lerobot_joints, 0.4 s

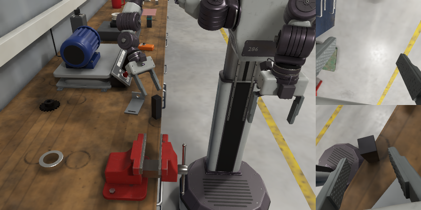R joints 66 137 -110 128 -26 28 37, 153 -431 970, 50 45 -74, 67 -74 0, 63. L joints 130 -9 -123 99 -45 33 -160, 439 -74 1066, 0 0 -100, 0 100 0, 104. Torso joints 764. Camera 1027 -371 1499, -83 -3 -56, -4 100 0
{"right_j1.pos": 66.5, "right_j2.pos": 137.5, "right_j3.pos": -109.9, "right_j4.pos": 127.7, "right_j5.pos": -26.4, "right_j6.pos": 28.3, "right_j7.pos": 37.5, "right_grip.pos": 61, "left_j1.pos": 129.7, "left_j2.pos": -9.0, "left_j3.pos": -123.0, "left_j4.pos": 98.8, "left_j5.pos": -44.9, "left_j6.pos": 33.2, "left_j7.pos": -160.3, "left_grip.pos": 100, "t1.pos": 764.0}

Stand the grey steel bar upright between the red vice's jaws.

{"right_j1.pos": 71.5, "right_j2.pos": 131.2, "right_j3.pos": -116.8, "right_j4.pos": 129.7, "right_j5.pos": -23.6, "right_j6.pos": 19.0, "right_j7.pos": 39.1, "right_grip.pos": 14, "left_j1.pos": 129.7, "left_j2.pos": -9.0, "left_j3.pos": -122.9, "left_j4.pos": 99.0, "left_j5.pos": -44.9, "left_j6.pos": 33.0, "left_j7.pos": -160.2, "left_grip.pos": 100, "t1.pos": 764.1}
